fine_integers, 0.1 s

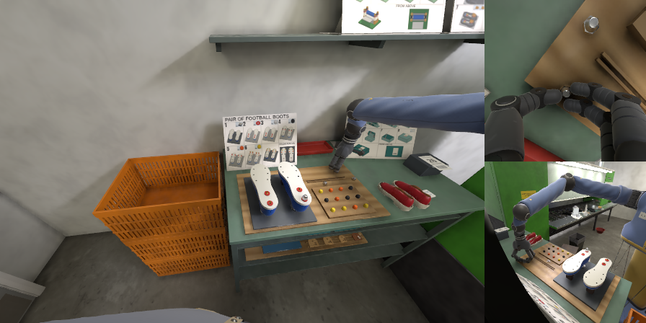R 979 -215 15, 0 0 -100, -92 39 0, 6, tips 0 -16 159, 15 17 160, -15 6 158. Base. Camera 138 27 638, 72 29 -64, 37 -93 -1
97913,-21542,1498,17314,-26205,-11,576,0,-1643,15853,1517,1743,16040,-1517,623,15811,0,0,0

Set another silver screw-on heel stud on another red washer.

97914,-21574,2015,17314,-26205,-7,0,0,-1256,15578,1517,1205,15796,-1517,652,15814,-2,3,0
